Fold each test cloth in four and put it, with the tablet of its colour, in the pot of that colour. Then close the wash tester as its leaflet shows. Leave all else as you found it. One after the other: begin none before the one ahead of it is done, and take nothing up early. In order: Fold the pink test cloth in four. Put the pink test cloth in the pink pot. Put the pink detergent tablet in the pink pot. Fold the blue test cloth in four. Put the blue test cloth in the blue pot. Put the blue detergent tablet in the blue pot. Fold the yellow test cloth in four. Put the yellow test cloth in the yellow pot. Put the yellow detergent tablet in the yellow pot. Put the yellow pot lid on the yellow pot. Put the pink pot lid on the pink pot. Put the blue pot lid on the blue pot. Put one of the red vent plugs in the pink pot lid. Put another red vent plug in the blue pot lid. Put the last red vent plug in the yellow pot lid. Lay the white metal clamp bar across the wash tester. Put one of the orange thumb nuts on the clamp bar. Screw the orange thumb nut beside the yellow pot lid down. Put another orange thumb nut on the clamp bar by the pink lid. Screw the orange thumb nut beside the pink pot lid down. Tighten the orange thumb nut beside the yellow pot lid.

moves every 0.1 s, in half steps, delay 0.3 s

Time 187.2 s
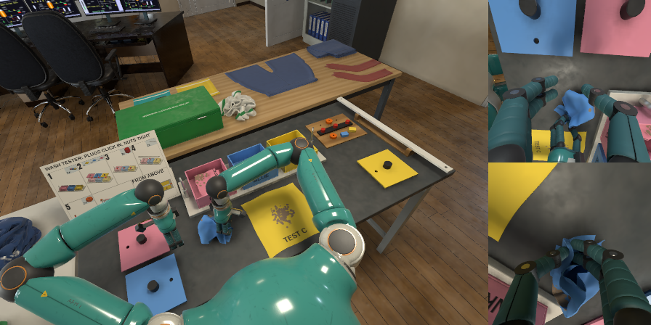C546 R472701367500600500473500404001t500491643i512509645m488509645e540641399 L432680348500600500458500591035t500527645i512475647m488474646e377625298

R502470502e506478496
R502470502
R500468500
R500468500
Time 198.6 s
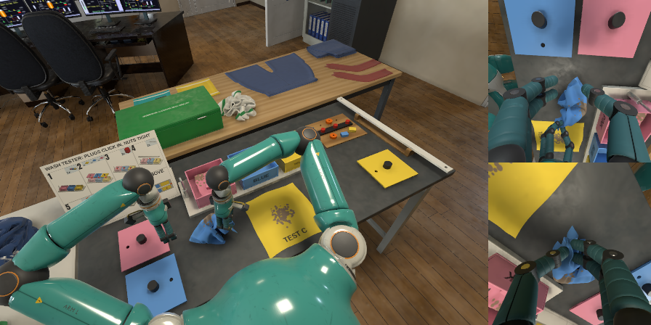C546 R476688363499600500473500404001t500491643i512509645m488509645e545631397 L430668347500600500458500591035t500527645i512475647m488474646e378622296

R523526511
R520522509
R514514507
R508508504
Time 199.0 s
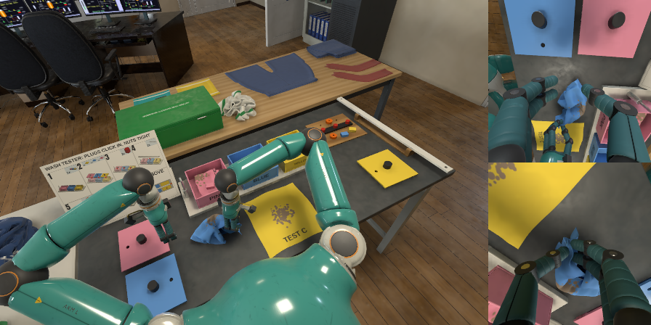C546 R482694366500600500472500404001t500491643i512509645m488509645e550633398 L430668347500600500458500591035t500527645i512475647m488474646e378622295

hold
hold
R500500500
hold
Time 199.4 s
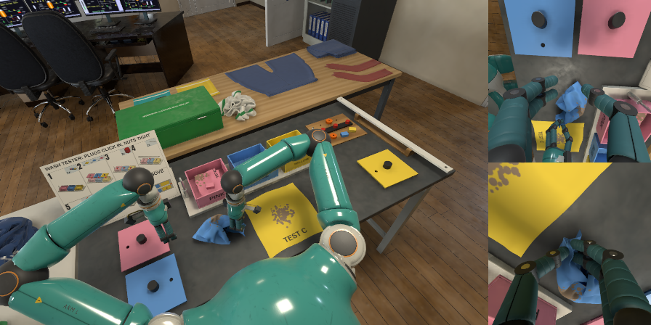C546 R485697367500600500473500404001t500491643i512509645m488509645e552635399 L430668347500600500458500591035t500527645i512475647m488474646e378622296

hold
L504504504500496500500
L508510508500494500500
L515522517500488500500
L521532525500482500500
L525540529500478500500
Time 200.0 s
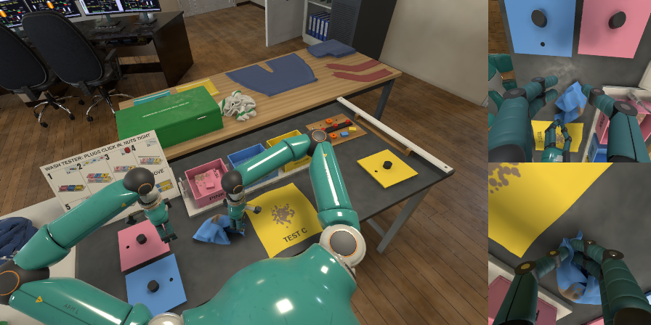C546 R485697367500600500472500404001t500491643i512509645m488509645e552635399 L431669348500600500456500590035t500527645i512475647m488474646e378622297

L527546531500476500500e514504537
L527550531500476498500
L525552529500476500500
L523554525500476500500
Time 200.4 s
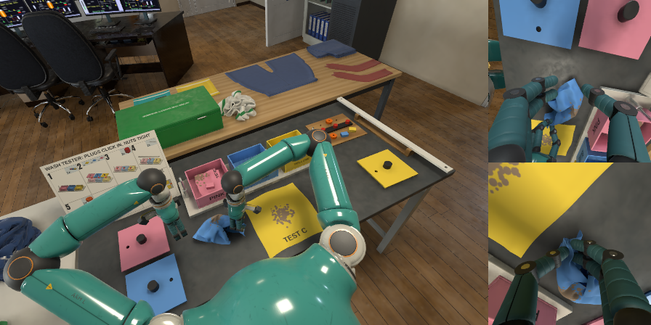C546 R485697367500600500472500404001t500491643i512509645m488509645e552635399 L436677354500600500442500582035t500527645i512475647m488474646e381623305

L521554523502480500500
L517550521502484500500
L513544517500486500500
L510532510500490500500
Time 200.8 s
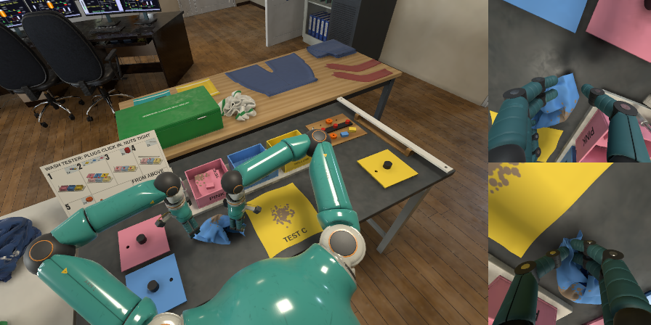C546 R485697367500600500472500404001t500491643i512509645m488509645e552635399 L441689360500600500429500571035t500527645i512475647m488474646e384626313

L506518506500494500500
L502508502
hold
hold
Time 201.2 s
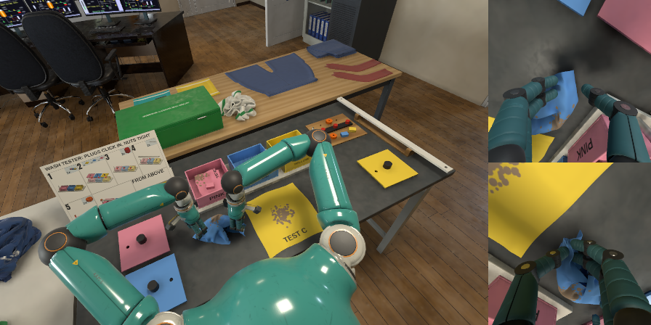C546 R485697367500600500472500404001t500491643i512509645m488509645e552635399 L443696363500600499424500565035t500527645i512475647m488474646e385629317

hold
L502506500502496500500
L502512500502494500500
L502516500500494500500
L502516500498494500500e504502506
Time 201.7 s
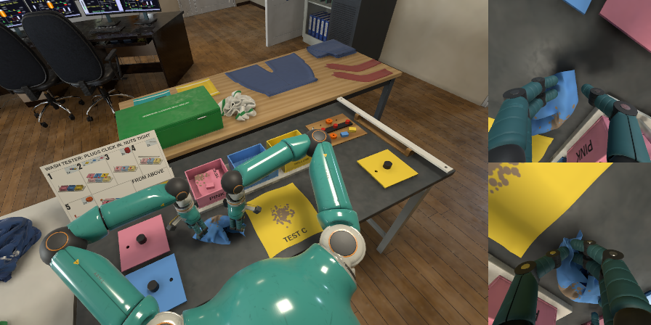C546 R485697367500600500472500404001t500491643i512509645m488509645e552635399 L443697363500600500423500564035t500527645i512475647m488474646e385630317

L502516502500494500500e504498504
L502514502500494498500
L502514500500496500500
L500514500500496500500
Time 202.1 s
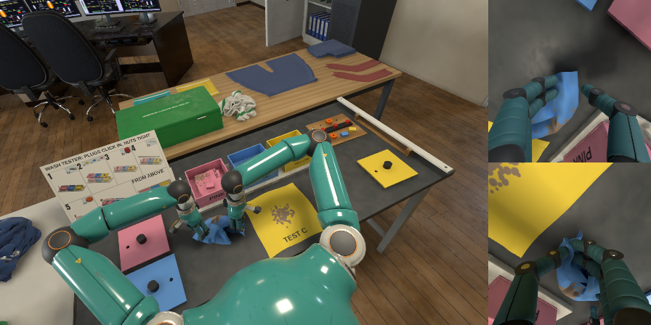C546 R485697367500600500472500404001t500491643i512509645m488509645e552635399 L444700363500600500420500560035t500527645i512475647m488474646e386630318

L500516500
L500516500
L500516500
L500514500
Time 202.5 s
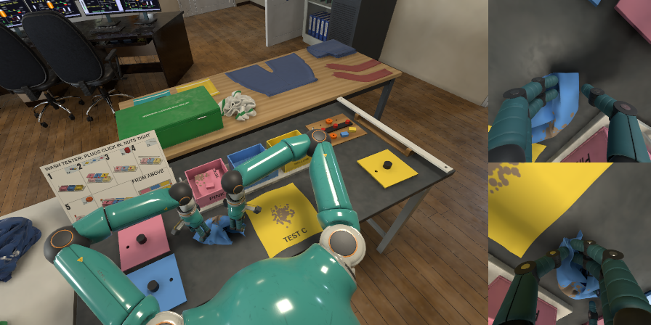C546 R485697367500600500472500404001t500491643i512509645m488509645e552635399 L444704363500600500418500558035t500527645i512475647m488474646e386632319

L500508498
hold
Li500499500m500499501
hold
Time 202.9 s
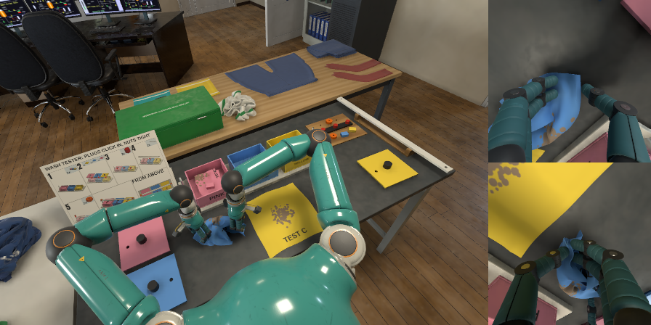C546 R485697367500600500472500404001t500491643i512509645m488509645e552635399 L444706363500600500418500558034t500527645i512475647m488475646e385633319

hold
Lt500499500i500501500m500500501
Lt500495499i500504499m500502500
Lt500499500i500501500m500499501
Lt500496499i500503499m500503500
Lt500493498i500506499m500506499
Lt500491497i500508498m500508498
Lt500492498m500507499
Lt500494499i500505499m500505500
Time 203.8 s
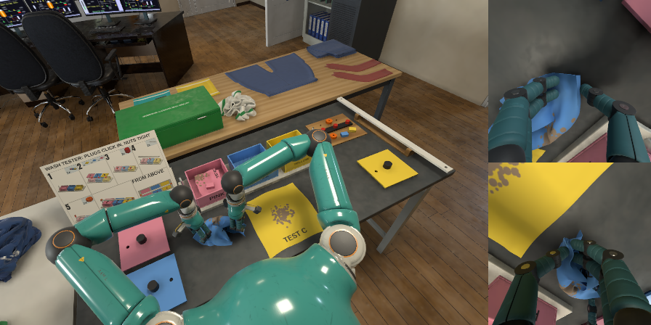C546 R485697367500600500472500404001t500491643i512509645m488509645e552635399 L444706363501600500418501558029t500523644i512478646m488477646e385633319

L500502500i500504500
Lt500497500i500504500m500504500
Lt500497500
Li500503500m500503500
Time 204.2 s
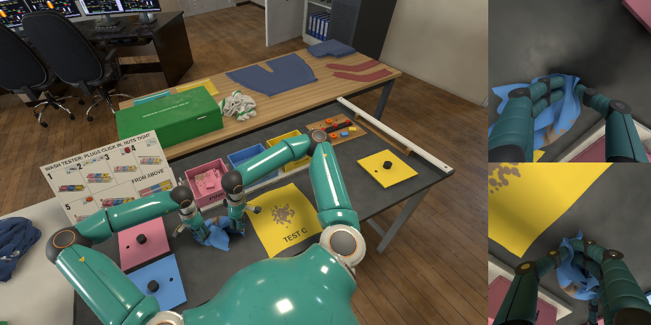C546 R485697367500600500472500404001t500491643i512509645m488509645e552635399 L444706363500600500418500558012t500514642i512485644m488484644e385633319

Lt500498500i500503500m500503500
Lt500498500
Lt500497500i500502500
Lt500497499i500503499m500503500
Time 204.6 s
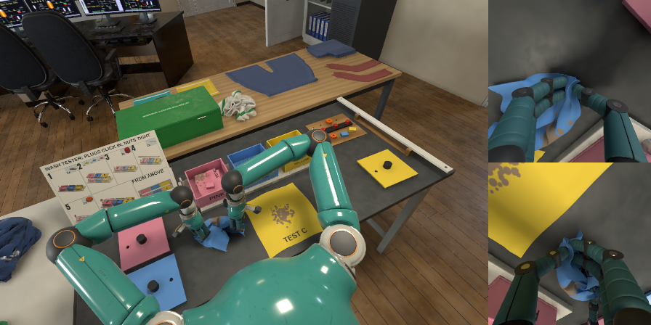C546 R485697367500600500472500404001t500491643i512509645m488509645e552635399 L444706363500600500418500558006t500511642i512489644m488487644e385633319

Lt500496499
Lt500496499i500503500m500504500
Li500503500
Lt500495499
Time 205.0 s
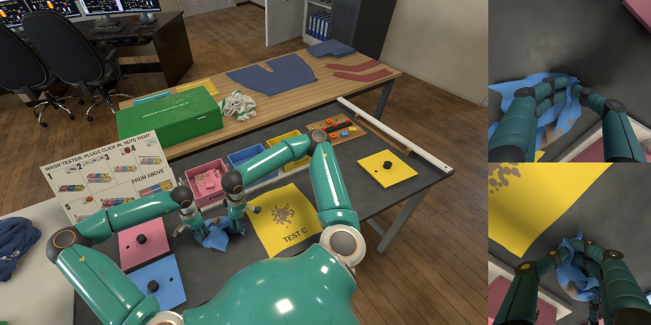C546 R485697367500600500472500404001t500491643i512509645m488509645e552635399 L444706363500600500418500558002t500510643i512491644m488489644e385633319

Lt500495498i500504499m500504499
hold
Lt500494498i500504499
Lm500504499
hold
Li500504499m500505499
Li500505499
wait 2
R500498500 L498500500t500493497m500505498
R500494502500498500500 L498496498500502500500
R498486502500496500500 L498486496500506500500
R496482502500494500500 L496476492500510500500
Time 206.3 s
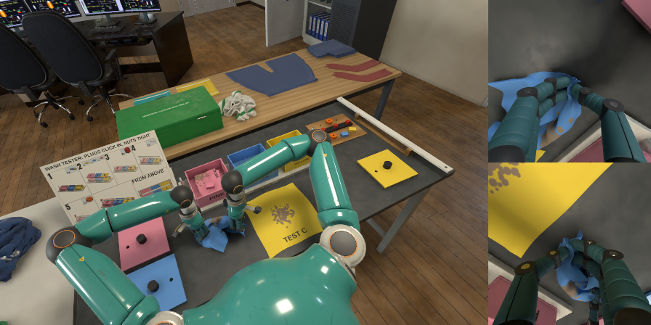C546 R485697367500600500473500404001t500491643i512509645m488509645e552635399 L444706363500600500418500558000t500509644i512493645m488491645e385633319

R496478502500492500500 L496468490500512500500i500505498
R496474502500492500500 L496466490500512500500
R496474502500492500500 L496464490500512500500
R496474502500492500500 L497464488500512500500
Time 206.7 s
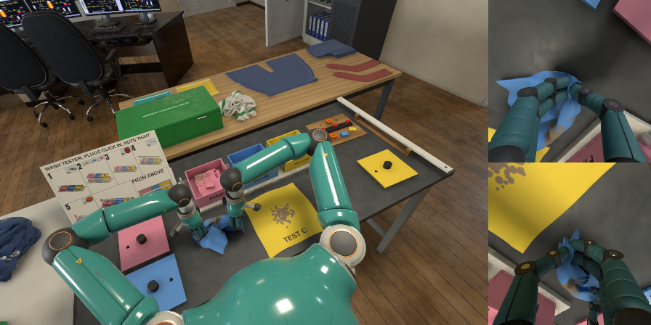C546 R484693367500600500477500403001t500491643i512509645m488509645e552633398 L443701362500600500422500563000t500509644i512492645m488491645e385631317

R496474502500490500500e500480494 L497464488500514500500
R496472502500488500500e498482494 L497464488500514500500
R496474502500488500500 L497464488500514500500
R496474504500488500500 L497466488498514500500
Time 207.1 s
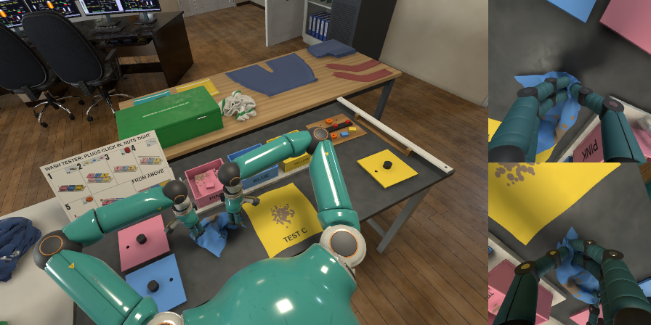C546 R483687368500600500483500401001t500491643i512509645m488509645e552630397 L442693359500600500429500570000t500509644i512493645m488491645e383628314

R496474504500488500500 L497466488498516500500
R496474502500488500500 L497464488500516500500
R496474502500490500500 L497464488500514500500e499482484
R496472502500490500500 L497466488500514500500
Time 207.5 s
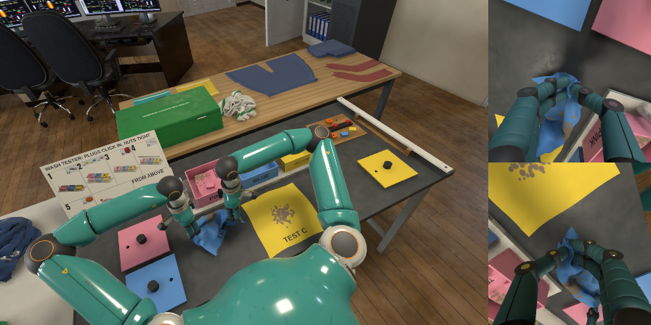C546 R482681368500600500493500400001t500491643i512509645m488509645e552628397 L442686356500600500437501578000t500509644i512493645m488491645e383625311

R496474502500488500500 L497466488500514500500
R496476504500488500500 L497466486500514500500
R496476504500488500500 L496468490500514500500
R498480502500490500500 L498474490500512500500
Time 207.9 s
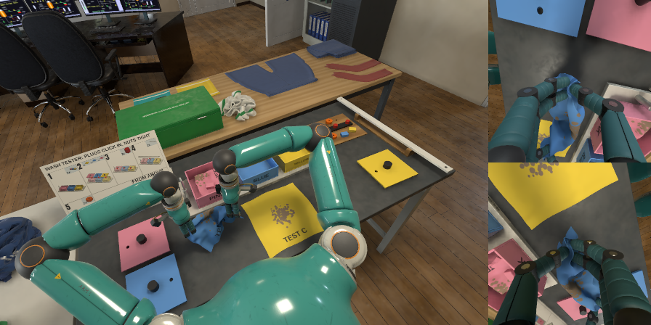C546 R481676369500600500501500400001t500491643i512509645m488509645e551626396 L441678353500600500446500584000t500509644i512493645m488491645e382622307

R498486502500494500500 L498482494500508500500
R498492502 L500488496
L500494498498502500500
hold
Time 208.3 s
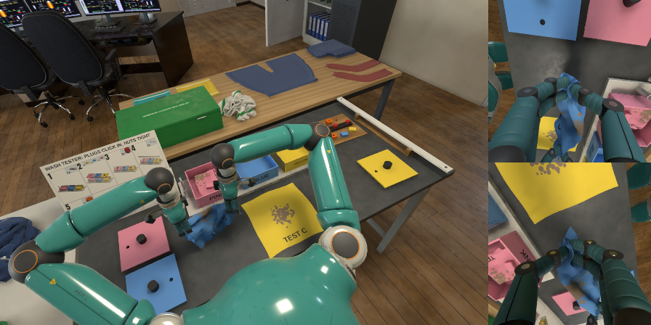C546 R481671369500600500508500400001t500491643i512509645m488508645e550625395 L441672351500600500454500589000t500509644i512493645m488491645e382621305

hold
hold
hold
hold
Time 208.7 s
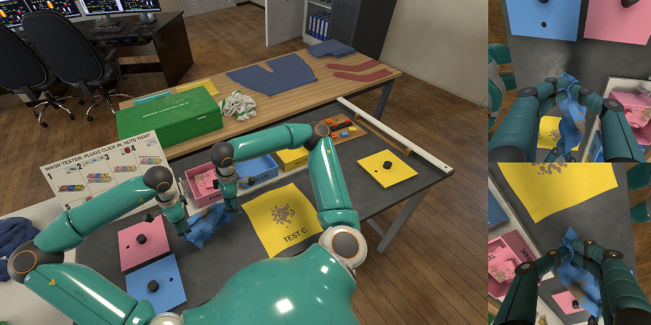C546 R481671369500600500508500400001t500491643i512509645m488508645e550625395 L441671351500600499455501589000t500509644i512493645m488491645e382620305

R500500500500498500500
hold
R502496500 L500496500
R504490500 L502490500
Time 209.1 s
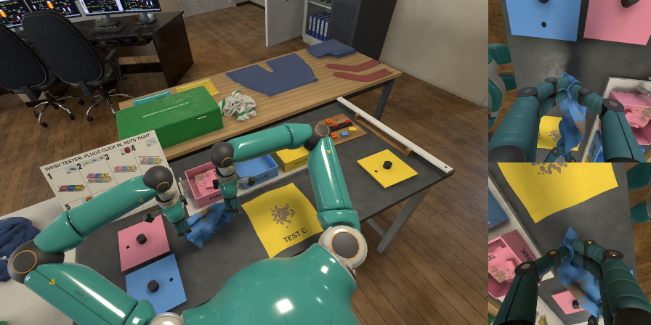C546 R481671369500600500509500400001t500491643i512509645m488508645e550625395 L441671351500600499455501589000t500509644i512493645m488491645e382620305

R508480502 L506478502502502500500
R512470505500498500500e512482493 L510464502
R514462505500496500500 L512452505
R516456507500496500500 L514446505
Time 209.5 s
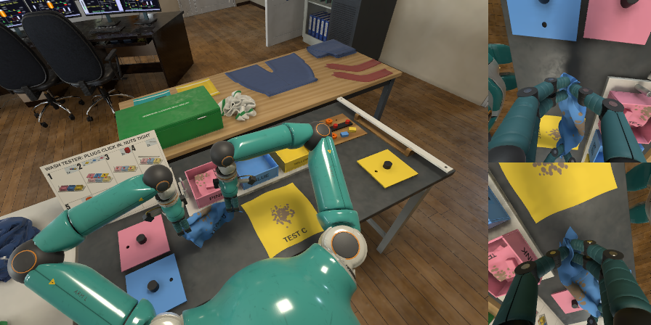C546 R482669369500600500509500400001t500491643i512509645m488508645e551624395 L441669351500600500455500589000t500509644i512493645m488491645e383619305

R520452507500494500500 L516442505500502502500e524468507
R520452507 L516442505
R520450505500496500500 L516442505500502500500
R518450507500494500500 L516442505
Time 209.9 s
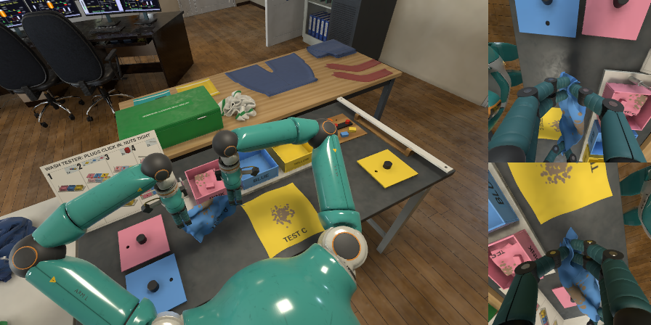C546 R485659371500600500513500401001t500491643i512509645m488508645e554620393 L444658352500600500456500590000t500509644i512493645m488491645e387614307

R516454507 L514444505500502500500
R514460507500496500500 L514450505
R512470505e508484490 L510464504
R508480502 L506478502
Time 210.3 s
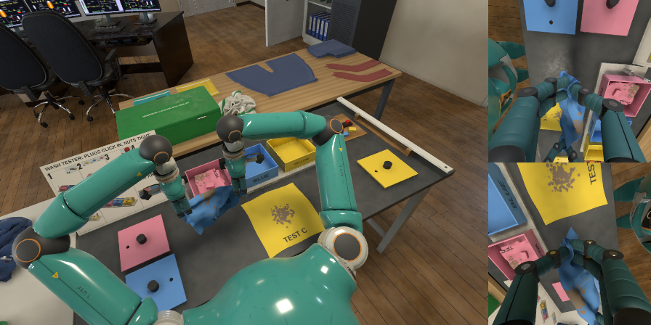C546 R489649372499600500516500401001t500491643i512509645m488508645e557617392 L447645353500600500457500590000t500509644i512493645m488491645e392609309

R504490500 L502488500
hold
hold
hold
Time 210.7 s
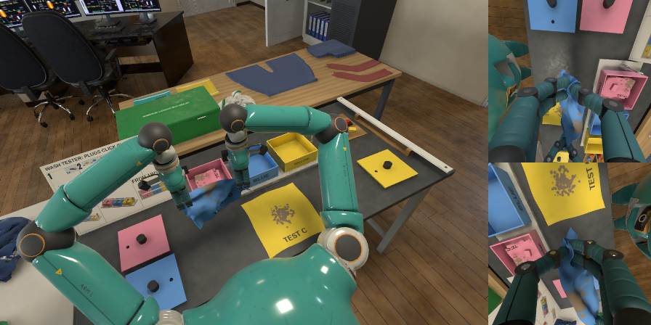C546 R491644373499600500517500401001t500491643i512509645m488508645e558615390 L449639353500600500457500590000t500509644i512493645m488491645e394607310

Rt500506498
Rt500501500i500501500m500501500
Rt500491501i500508501m500509501
Rt500486502i500513502m500514502
Rt500486501i500512501
Rt500492501
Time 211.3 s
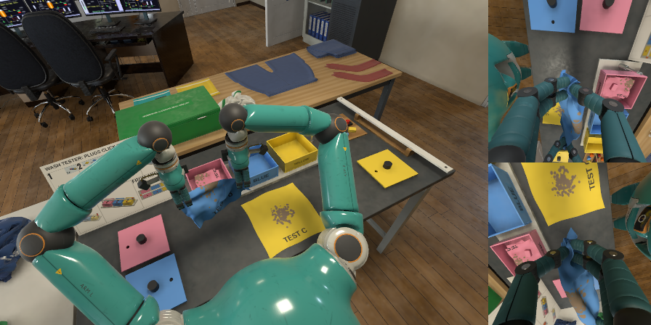C546 R491644373499600500517500401003t500490644i512510645m488510645e558615390 L449639354500600500457500590000t500509644i512493645m488491645e394607310

Ri500503500m500503500
hold
Rm500501500
R508500504
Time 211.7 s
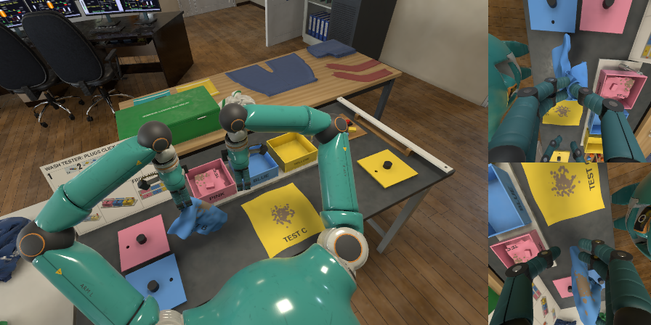C546 R491644373499600500517500401029t500476645i512523646m488522647e558615390 L449639354500600500457500590000t500509644i512493645m488491645e394607310

R516500509t500498500i500502500m500502500e520496497
R529504513e534498496
R539506518t500497500i500503500m500503500
R541512518500498500500
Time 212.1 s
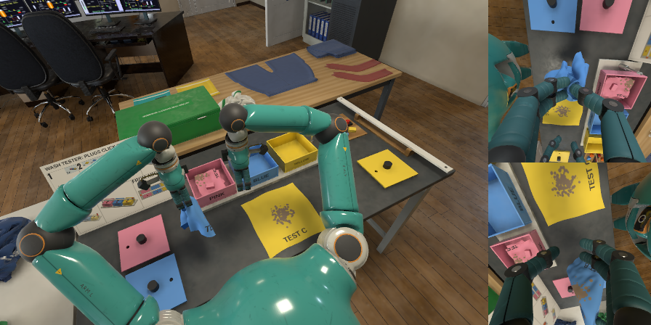C546 R492644373499600500517500401030t500476646i512523646m488523647e560615390 L449639353500600500457500590000t500509644i512493645m488491645e394607310

R537518518500494500500t500499500
R527526513500488500500
R522534509500482500500
R518546507500478498500
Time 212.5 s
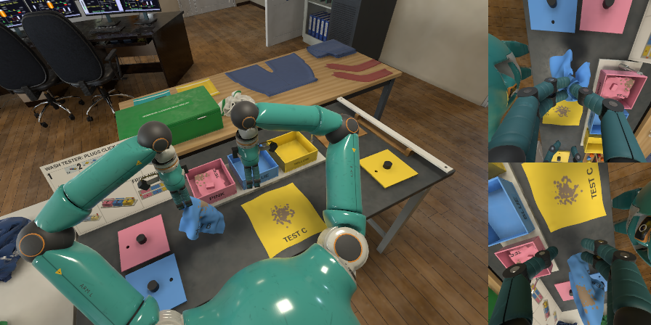C546 R500646377499600500518500402036t500473646i512526647m488526647e569617390 L449639354500600500457500590000t500509644i512493645m488491645e394607310

R514554507500478500500
R508556504500480500500e522524505
R506552502500484500500e516518503
R502538500500490500500
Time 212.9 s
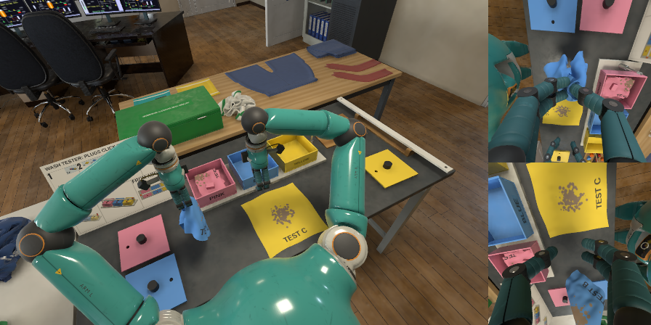C546 R505655379500600500532500405036t500473646i512526647m488526647e575623392 L449639353500600500457500590000t500509644i512493645m488491645e394607310

R502524500500494500500
hold
R500502500
hold
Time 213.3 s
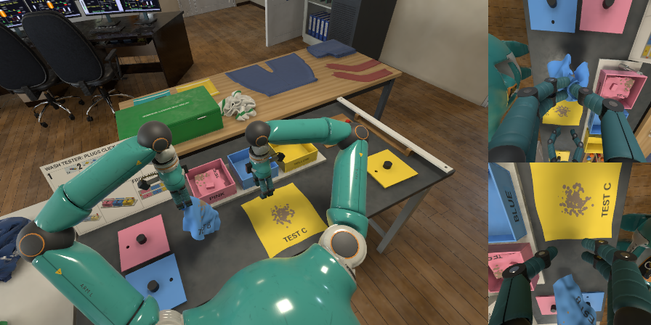C546 R506664379500600500542500409036t500473646i512526647m488526647e577627392 L449639354500600500457500590000t500509644i512493645m488491645e394607310

hold
hold
hold
hold
